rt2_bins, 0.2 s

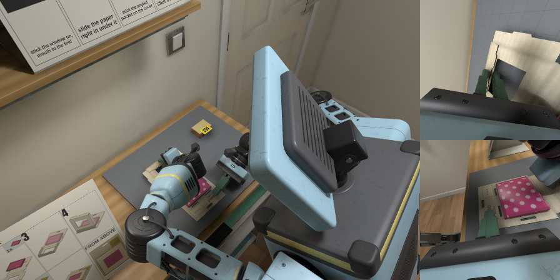R 410 -10 29, 9 86 -51, 100 -10 0, 0. L 637 18 34, 77 -7 -63, -63 6 -77, 13. Base. Camera 90 478 990, 38 -52 -76, -79 -61 3

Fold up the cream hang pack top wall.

0 128 128 128 128 128 128 255 127 128 127 128 128 128 235 128 128 128
